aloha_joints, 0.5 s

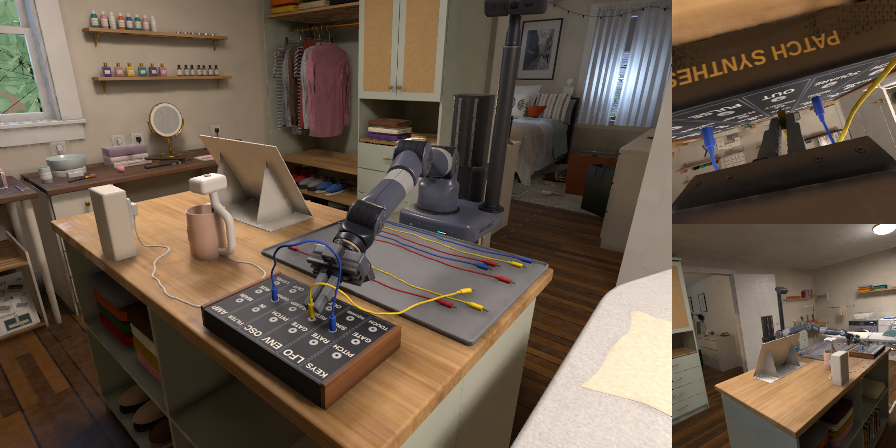R joints -16 83 15 -13 22 17, 915 221 72, 86 15 -48, -16 99 2, 11. Torso joints 459. Base. Camera 1377 697 470, -69 -63 -34, -67 74 -1
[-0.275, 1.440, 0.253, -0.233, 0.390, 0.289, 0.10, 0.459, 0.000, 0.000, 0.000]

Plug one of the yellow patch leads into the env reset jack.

[-0.274, 1.465, 0.228, -0.214, 0.420, 0.269, 0.00, 0.459, 0.000, 0.000, 0.000]
